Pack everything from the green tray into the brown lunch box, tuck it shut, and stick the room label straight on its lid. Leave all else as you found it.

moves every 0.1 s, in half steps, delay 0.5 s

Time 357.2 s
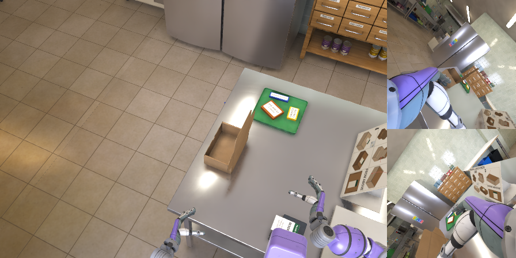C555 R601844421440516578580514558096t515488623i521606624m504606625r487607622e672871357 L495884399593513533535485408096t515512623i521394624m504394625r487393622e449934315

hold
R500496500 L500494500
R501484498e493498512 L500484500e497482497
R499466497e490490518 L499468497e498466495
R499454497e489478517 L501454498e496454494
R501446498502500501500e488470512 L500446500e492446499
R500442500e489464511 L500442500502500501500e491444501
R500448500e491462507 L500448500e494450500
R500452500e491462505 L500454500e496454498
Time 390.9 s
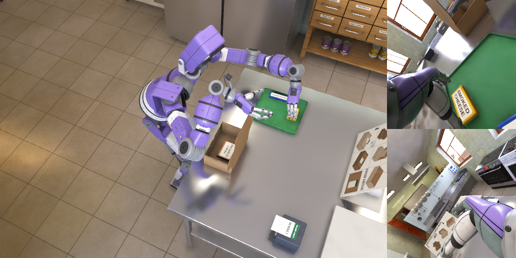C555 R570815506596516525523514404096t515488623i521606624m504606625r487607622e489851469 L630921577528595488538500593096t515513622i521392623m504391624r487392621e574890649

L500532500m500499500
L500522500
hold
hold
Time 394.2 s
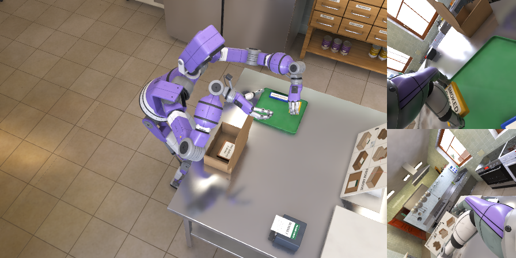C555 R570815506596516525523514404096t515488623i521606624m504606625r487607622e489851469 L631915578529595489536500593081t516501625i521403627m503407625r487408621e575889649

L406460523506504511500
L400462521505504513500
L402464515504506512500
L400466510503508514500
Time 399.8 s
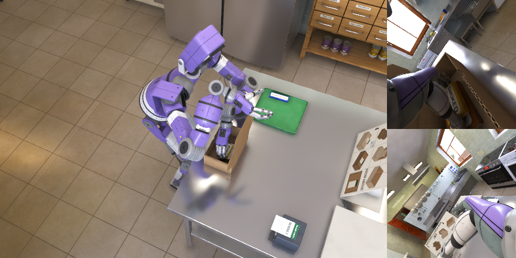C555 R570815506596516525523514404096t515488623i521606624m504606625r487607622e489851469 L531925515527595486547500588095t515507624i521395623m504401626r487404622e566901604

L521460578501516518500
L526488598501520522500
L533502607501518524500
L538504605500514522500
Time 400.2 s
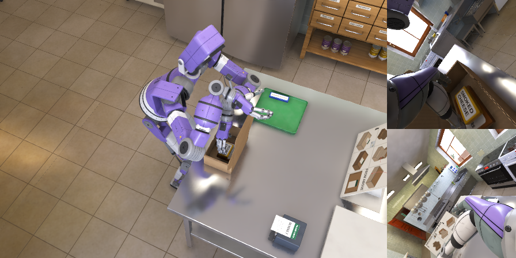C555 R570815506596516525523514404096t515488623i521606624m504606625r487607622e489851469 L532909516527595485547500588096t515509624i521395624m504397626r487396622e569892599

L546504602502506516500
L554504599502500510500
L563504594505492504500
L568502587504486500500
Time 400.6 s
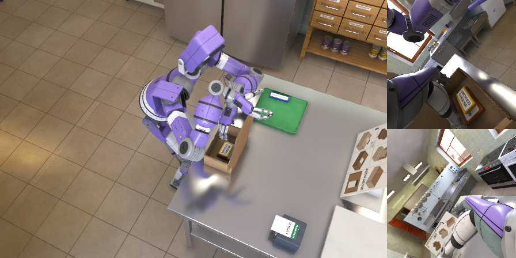C555 R570815506596516525523514404096t515488623i521606624m504606625r487607622e489851469 L534899527517597483554505584096t515510624i521397625m504396625r487396622e574891612

L575500584504478495500
L580500579504474491500
L580502573505476489500
L584506570505476487500
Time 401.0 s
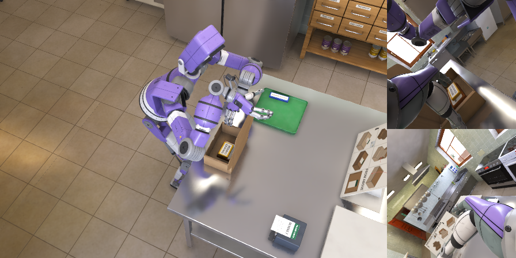C555 R570815506596516525523514404096t515488623i521606624m504606625r487607622e489851469 L543899552502598482559513580096t515510624i521397625m504396625r487396622e575895637

L587512567505480489500
L588516563504484491500
L587522561505488493500
L591526558505492493500
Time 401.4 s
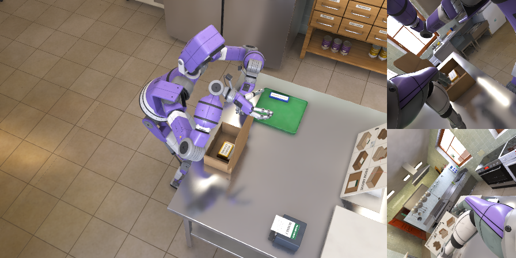C555 R570815506596516525523514404096t515488623i521606624m504606625r487607622e489851469 L556899568506599484550511586096t515510624i521397625m504396625r487396622e570891660

L589532552
L589536552503502497500
L591540551503506497500
L589542546503508499500
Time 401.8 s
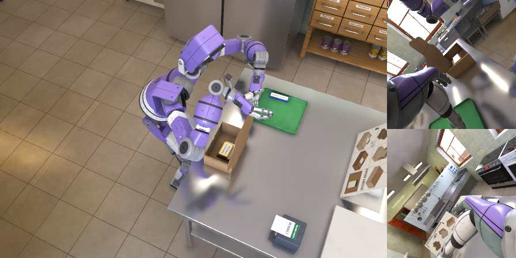C555 R570815506596516525523514404096t515488623i521606624m504606625r487607622e489851469 L577901584517598489535505594096t515510624i521397625m504396625r487396622e564886675

L574538535503508499500
L556530528503506499500
L531516515
hold
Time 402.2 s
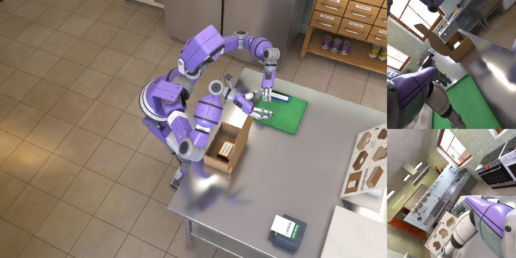C555 R570815506596516525523514404096t515488623i521606624m504606625r487607622e489851469 L596907596520598491533502594096t515510624i521397625m504396625r487396622e560885680

L501500498
hold
hold
hold
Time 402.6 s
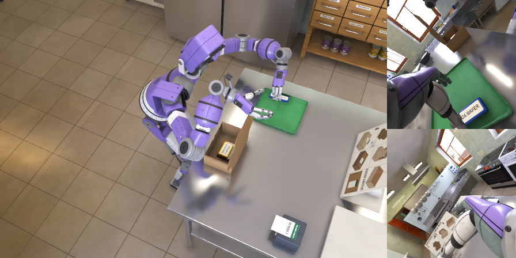C555 R570815506596516525523514404096t515488623i521606624m504606625r487607622e489851469 L610914604519598491537501593096t515510624i521397625m504396625r487396622e562887676

L507530505t500493500i500507500m500506500r500505500
L511558509t500488500i500513500m500512500r500511500
L508564508501500503500t500488500i500513500m500513500r500512500
L504548502i500512500m500512500r500511500
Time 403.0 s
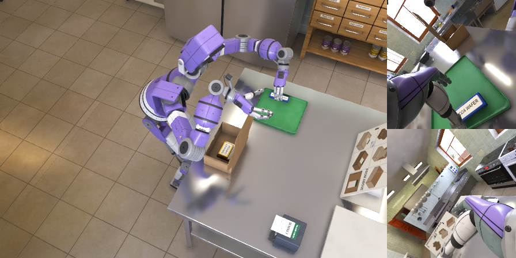C555 R570815506596516525523514404096t515488623i521606624m504606625r487607622e489851469 L613915605520598492538500592096t515510624i521397625m504396625r487396622e563887675

L497530492i500506500m500505500r500510500
L492510484t500498498i500504500m500505500r500505500
L490504476t500496500m500504500r500504500
L490504476i500502500m500501500r500505500e504500495
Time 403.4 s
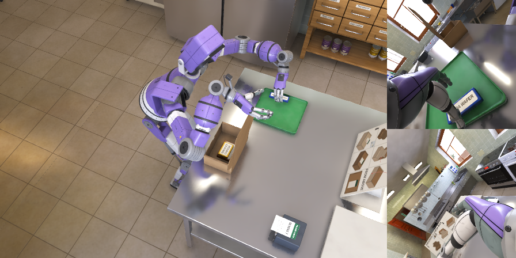C555 R570815506596516525523514404096t515488623i521606624m504606625r487607622e489851469 L614922606520598492538500593087t515505624i521405625m504402625r487402622e562889675

Lt501488501i500505500m500501500
L500502500t502480500i500509500m500502500
Lt502477499i500510499m500504499
Lt502482499
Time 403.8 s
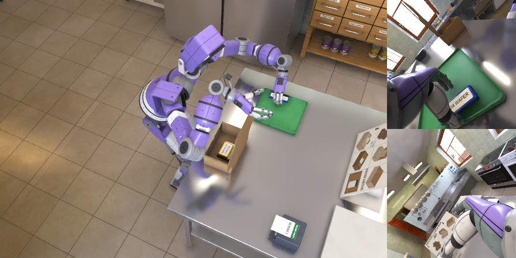C555 R570815506596516525523514404096t515488623i521606624m504606625r487607622e489851469 L613928604519598493538500593069t515498624i521416625m504414625r488415622e561892674

Lt501504500i500492500m500500501r500497500
Lt501511500i500490501
Lt502513501m500499501
Lt502511500
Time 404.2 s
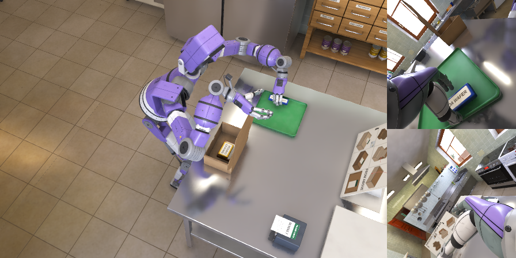C555 R570815506596516525523514404096t515488623i521606624m504606625r487607622e489851469 L613928602519598493538499593055t514489624i521423625m504416625r488419622e562891674

L502502505
L504500512t500499500
L509498521t499496500
L512498529
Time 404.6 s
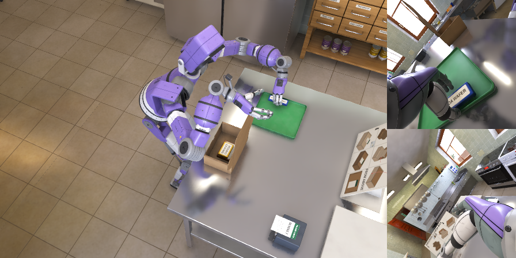C555 R570815506596516525523514404096t515488623i521606624m504606625r487607622e489851469 L613928602519598493538500593054t514486624i521418625m504417626r487417622e562891674

L513500531
L511502531
L510500524
L505500513
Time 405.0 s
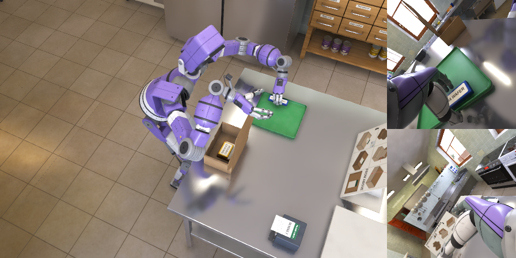C555 R570815506596516525523514404096t515488623i521606624m504606625r487607622e489851469 L613929604519598492538500593061t516493624i521417625m504417626r487417622e561891674

hold
hold
L499478497501494498500t500501500i500498500m500499499r500498500
L497458492501486498500t500507500i500493500m500492499r500492500
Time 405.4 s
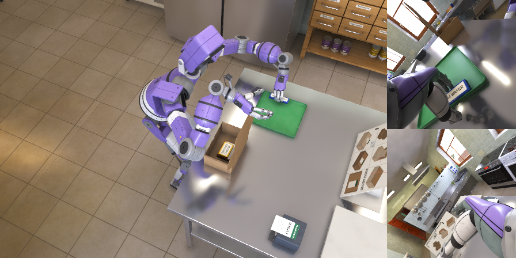C555 R570815506596516525523514404096t515488623i521606624m504606625r487607622e489851469 L616929610519598492538500593059t515490624i521417625m504416626r487417622e561890676

L497462492501476498500t500512500i500487500m500487500r500487500
L499482493501468498500t500516500i500484500m500484500r500484500
L498494495499464497500t500517498i500484498m500483500r500483499
L498498495501462498500t500517494i500485494m500483496r500483496
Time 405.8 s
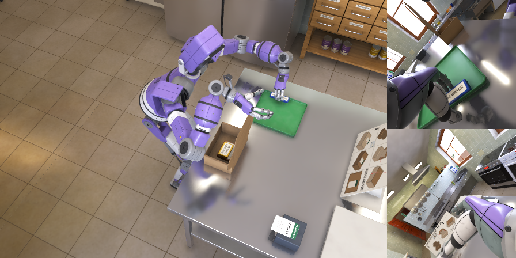C555 R570815506596516525523514404096t515488623i521606624m504606625r487607622e489851469 L616928611519598492538500593059t515490624i521417625m504416626r487416622e560890677

L498498495501462498500t500516493i500484492m500483493r500488495
L500498496502462496500t501516491i500484490m500487491r500488493
L500498496502462496500t499511494m500490493r500491494
L498498495501462498500t498505496r500492494
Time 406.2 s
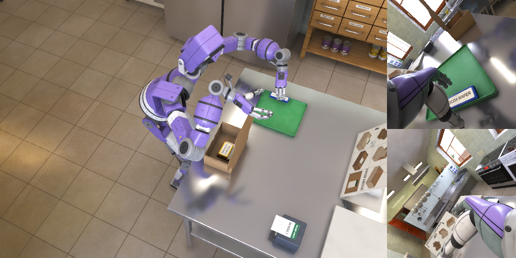C555 R570815506596516525523514404096t515488623i521606624m504606625r487607622e489851469 L616922610521598496522499597084t515502625i521403626m504404625r487403622e559887680

L498498495499462497500t500502498r500496497
L500498496500462496500
L500498496502464496500
L500498496501462498500
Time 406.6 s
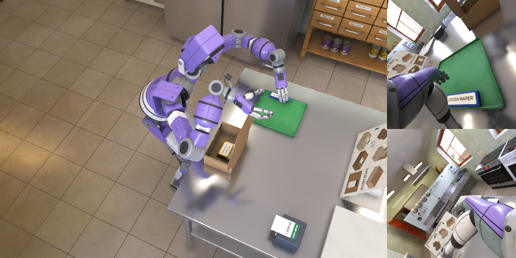C555 R570815506596516525523514404096t515488623i521606624m504606625r487607622e489851469 L616921609523597505491497600096t515525616i521381616m504381617r487383616e556885684

L500498496501462498500
L500498496501462498500
L500498494502462496500
L500498496502464496500
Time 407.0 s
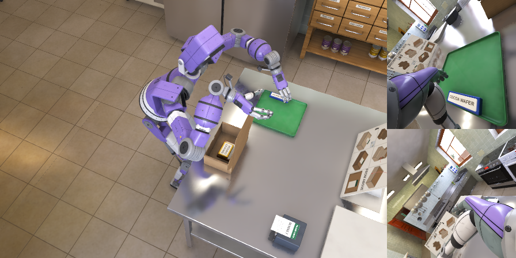C555 R570815506596516525523514404096t515488623i521606624m504606625r487607622e489851469 L615921608523597510467498594096t515529613i521378614m504377615r487377611e555885685

L500498496501462498500
L500496496503462499500
L500498494503462497500
L500498494502464496500
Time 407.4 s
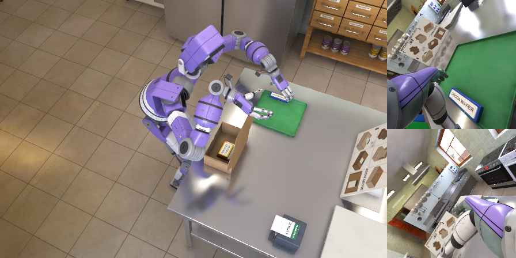C555 R570815506596516525523514404096t515488623i521606624m504606625r487607622e489851469 L615921608521596517442498581096t515529613i521378614m504377615r487377611e556887683

L500498496501470498500
L499498497503478499500
L500498500503488499500
L500500500
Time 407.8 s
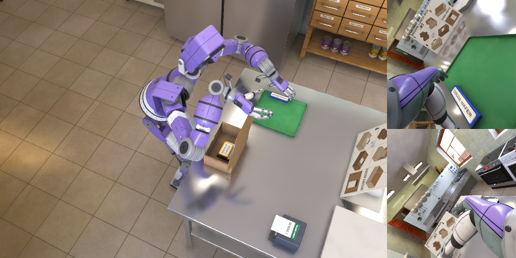C555 R570815506596516525523514404096t515488623i521606624m504606625r487607622e490851469 L615920607516596524419498559096t515529613i521378614m504377615r487377611e559892677

hold
L500502500500500500500
hold
L501504498
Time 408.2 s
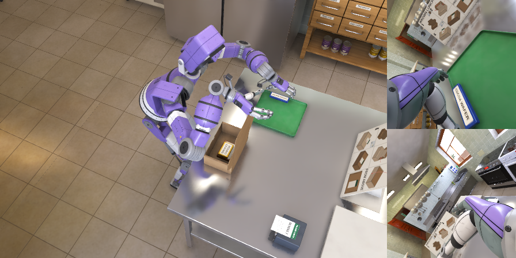C555 R570815506596516525523514404096t515488623i521606624m504606625r487607622e490851469 L615920606512595528409500542096t515529613i521378614m504377615r487377611e562895671

L500518496500504500500e495498507
L498536495498506499500
L499542497
L499538497500502500500
L499532497
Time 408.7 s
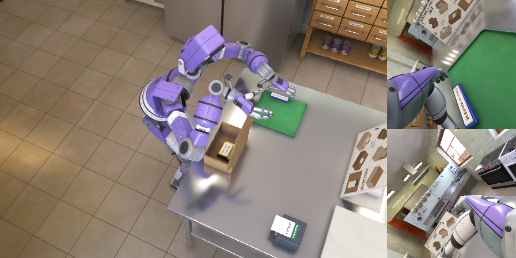C555 R570815506596516525523514404096t515488623i521606624m504606625r487607622e489851469 L615920606512595528409500541096t515529613i521378614m504377615r487377611e562896670

L500528500
L500516500
hold
hold
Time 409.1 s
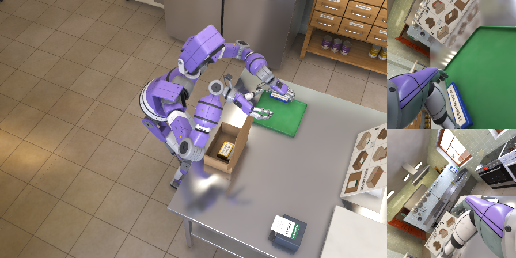C555 R570815506596516525523514404096t515488623i521606624m504606625r487607622e489851469 L615926606513595528410500543096t515529613i521378614m504377615r487377611e560897671

hold
Lt500495503i500505504m500505504r500505504
hold
Li500506504m500505504r500505504
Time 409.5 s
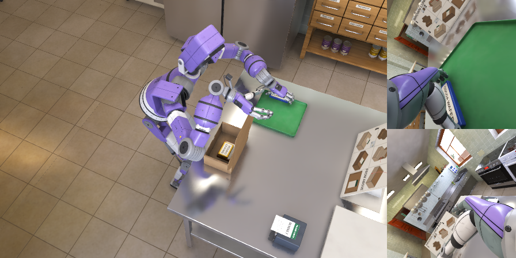C555 R570815506596516525523514404096t515488623i521606624m504606625r487607622e489851469 L615931605513595528410500544096t515529613i521378614m504377615r487377611e559899671

Li500507504m500505503r500506504
Lt500499501m500506503r500506504
Lt500498501i500505503m500505503r500507503
Lt500496502i500505503m500505503r500506503
Lt500496503i500505503m500504503r500506503
Lt500496503i500505503m500505503r500504502
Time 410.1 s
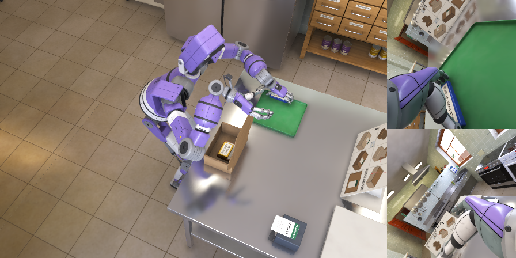C555 R570815506596516525523514404096t515488623i521606624m504606625r487607622e489851469 L615931605513595528410500544096t515525616i521383618m504382619r487382615e559899671

Lt500501499i500501500m500505502r500505501
Lm500506501r500501500
Lt500493503i500504502m500501500
Lt500486505i500507503m500501500r500501500
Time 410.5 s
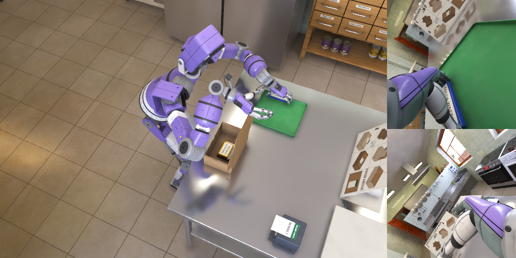C555 R570815506596516525523514404096t515488623i521606624m504606625r487607622e489851469 L615931605513595528410500544096t515522617i521389621m504389623r487390620e559899672

Lt500481506i500510503m500503500r500503501
L502496501500500500500t500481505i499512504m500506501r500504501
L504486502t500485504i498513504m500508501r501503501
L503468503t499486503m501509501r501504501
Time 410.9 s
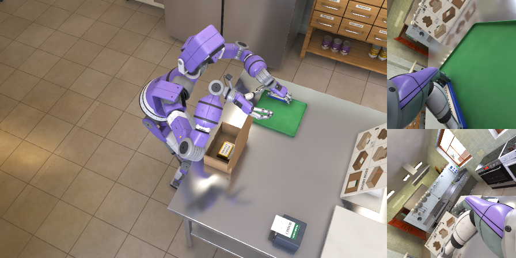C555 R570815506596516525523514404096t515488623i521606624m504606625r487607622e489851469 L615931605514595528410500544096t515522618i521391622m504393625r487394621e559899671

L499446502t497486503
L500440500
L501444498
L499462497
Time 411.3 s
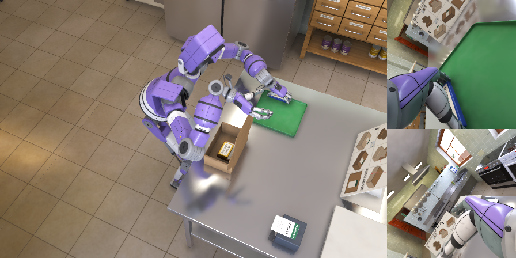C555 R570815506596516525523514404096t515488623i521606624m504606625r487607622e489851469 L615931605513595528410500544096t516517621i522390622m504391624r487392621e559898671

hold
L500496500
Lt496487503
hold
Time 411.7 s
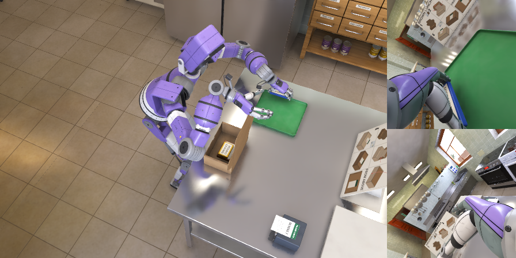C555 R570815506596516525523514404096t515488623i521606624m504606625r487607622e489851469 L615921606514595528410500544096t516517621i522390623m503391624r487392621e561895671

L503496497498506499500
L506488492493514497500
L507480488490522494500
L509476484488528493500
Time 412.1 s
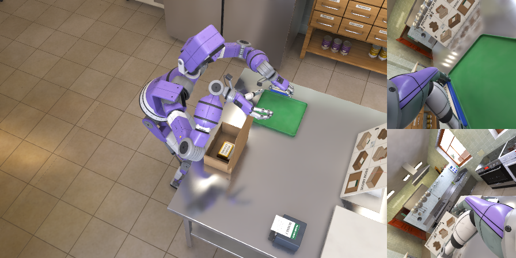C555 R570815506596516525523514404096t515488623i521606624m504606625r487607622e489851469 L615916605514595528410500544096t516517621i522390623m503391624r487392621e563894670

L512470481483532493500
L513472479483534493500
L512472481483534493500t497487503i497512504m502509502r502504501
L515470480483534493500
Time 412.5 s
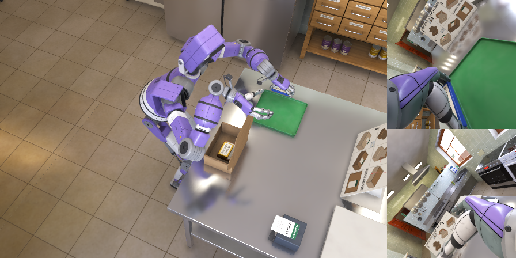C555 R570815506596516525523514404096t515488623i521606624m504606625r487607622e489851469 L616915604516596525412502548096t515517621i522391623m503392624r487392621e562894671

L514470482483534493500
L512472481484534491500i498507502m502512502r501506502e496484516
L511476483486528492500t499490502i499499500m501515502r500505501
L510482487489520495500
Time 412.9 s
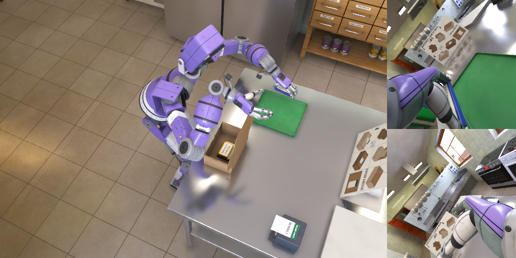C555 R570815506596516525523514404096t515488623i521606624m504606625r487607622e489851469 L619909599526596508428513568096t515517621i522391623m504392624r487392621e560891676

L507488494493512497500t500490502m501514501r499502500
Lm501512502r499502500
L500500500
Lt498491502i499501500m502514502
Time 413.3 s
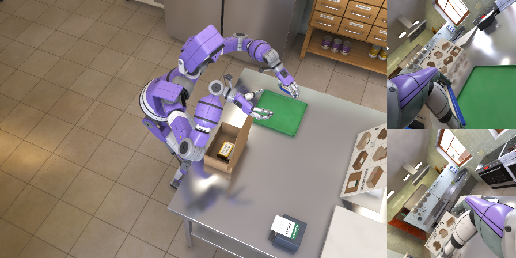C555 R570815506596516525523514404096t515488623i521606624m504606625r487607622e489851469 L622903595531595491448525581096t513515621i521400626m504390625r489396622e559888679

Lt498492502m502516502r500503501
hold
B499499500
B494497500
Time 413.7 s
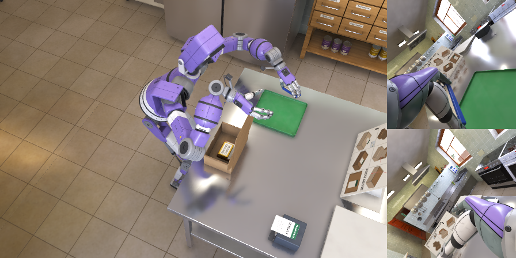C555 R570815506596516525523514404096t515488623i521606624m504606625r487607622e489851469 L623901593532593484454530584096t515514622i521398626m504389625r488398622e559887680

B485493500
B475488499
B464482499
Lt498490502i499499500r500501500 B456478499
L496498498 B448474499
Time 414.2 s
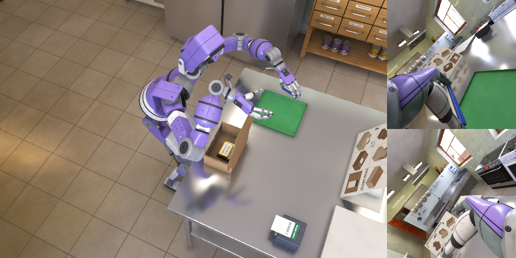C555 R570815506596516525523514404096t515488623i521606624m504606625r487607622e489851469 L623901593532593484454530584096t515515621i521399626m504390625r488399622e559887680

Lm501513502 B444472498
B441471498
B439470498
Lm502515502r500503501 B441471499
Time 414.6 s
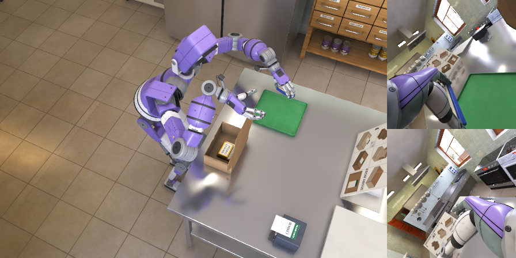C555 R562815506596516525522514404096t515488623i521606624m504606625r487607622e479851469 L615901593532594484454530584096t515515622i521399626m504390625r488399622e548887679

B444472499
B449475499
B457479498
B465482499
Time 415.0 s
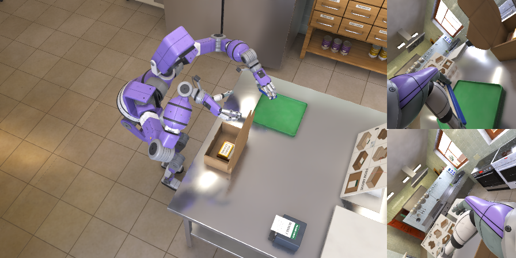C555 R537815505596516524522514404096t515488623i521606624m504606625r487607622e452851468 L590901591532593484455530584096t515514622i521398626m504389625r488398622e523887678

B474487499
B485493500
Li500499500r500502500
hold
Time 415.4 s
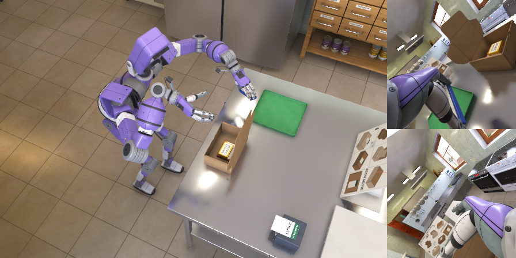C555 R506815504596516524522514403096t515488623i521606624m504606625r487607622e425851468 L559900590532593484455530584096t515514622i521398626m504389625r488398622e497887677

hold
hold
Lm501516502r500504501
hold
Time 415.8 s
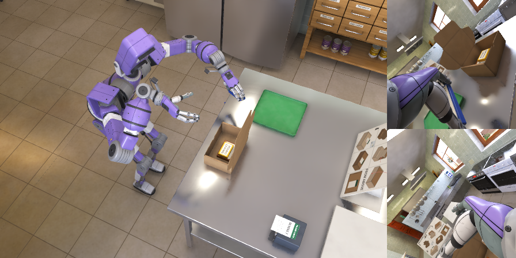C555 R492815503596516524521514403096t515488623i521606624m504606625r487607622e411851467 L546900589532593484455530584096t515514622i521398626m504389625r488398622e484887677

hold
L493500469504512500500
L486498436507524499500
L482496414510532498500
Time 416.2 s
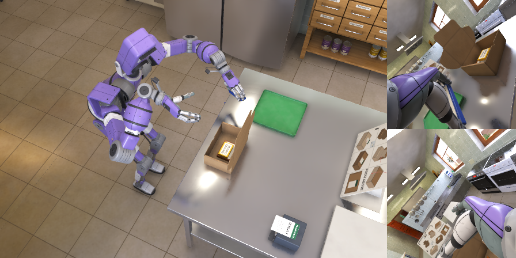C555 R494815503596516524521514403096t515488623i521606624m504606625r487607622e412851467 L547901589532593484455530584096t515514622i521398626m504389625r488398622e484887677

L481498405510534496500
L479496400509538495500
L478496402509538495500
L476496401509538495500
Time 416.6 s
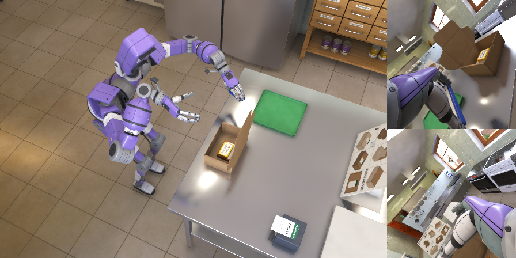C555 R493815504596516524521514403096t515488623i521606624m504606625r487607622e412851467 L546901587531594484458529586096t515514622i521399626m504389625r488399622e485888675

L476498401506538496500
L478498402507538494500
L478498402507536494500
L478496402509536493500
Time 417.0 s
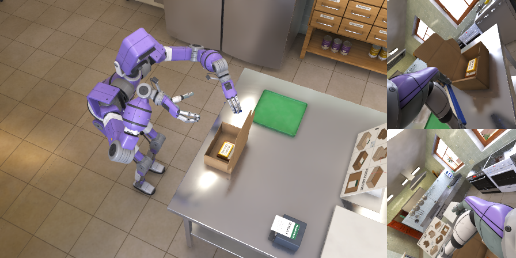C555 R493815503596516523521514403096t515488623i521606624m504606625r487607622e412851467 L543901570530594484478523595096t515514622i521399626m504389625r488399622e494891658

L477496404514534493500
L479498405516534492500
L481508412516532492500
L486542436511522494500
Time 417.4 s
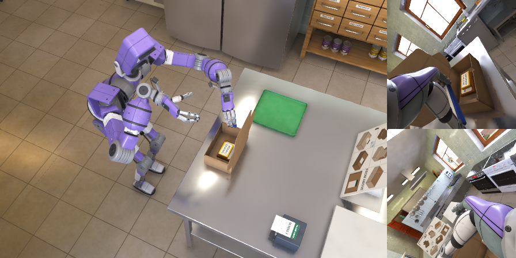C555 R493815503596516523521514403096t515488623i521606624m504606625r487607622e412851467 L537900547527594481510517598096t515514622i521399626m504389625r488399622e500890639

L491578464506512496500
L497594486
L500582496
L500560500
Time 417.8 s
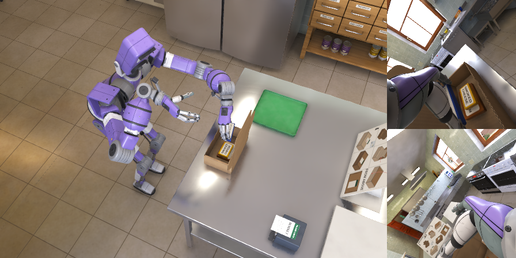C555 R493815503596516523521514403096t515488623i521606624m504606625r487607622e412851467 L533900526527595483536507593096t515514622i521399626m504389625r488399622e503883616

L500540500500500500500
L500518500
L499508502
hold
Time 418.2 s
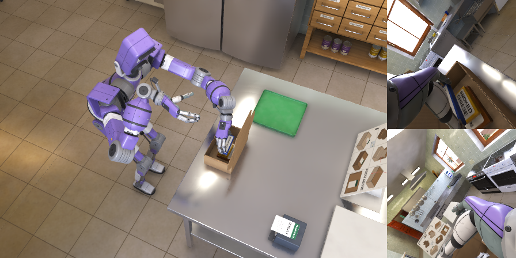C555 R493815503596516524521514403096t515488623i521606624m504606625r487607622e412851467 L531913516527595486546500589096t515514622i521399626m504389625r488399622e500885606

hold
Rt519488494i501510495m500515496r498516493
Rt519481491i502508497m500519495r497518492
Rt516482490i502508497m500519494r497517491
